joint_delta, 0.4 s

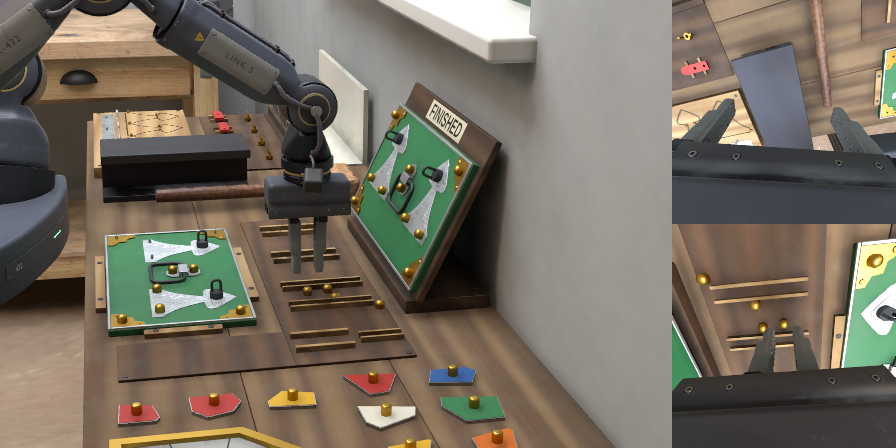R joints -30 63 -18 69 -4 56 94, 562 -10 47, 0 0 -100, -95 -32 0, 20. L joints 17 2 -15 100 -18 68 -27, 330 451 228, 0 0 -100, 0 -100 0, 110. Torso joints 504. Base. Camera 775 -1411 590, -12 94 -32, 99 13 1

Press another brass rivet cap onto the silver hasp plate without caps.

R505528498503499469503500 B500500500
